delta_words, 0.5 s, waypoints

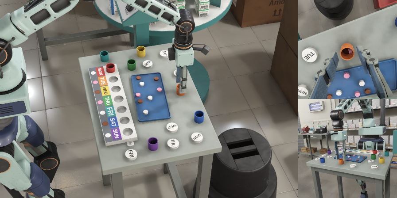R 103 1277 1361, -1 100 -1, 16 -1 -99, 49. Camera 1329, -1 71 71, 100 1 0

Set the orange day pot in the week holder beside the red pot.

R down 11
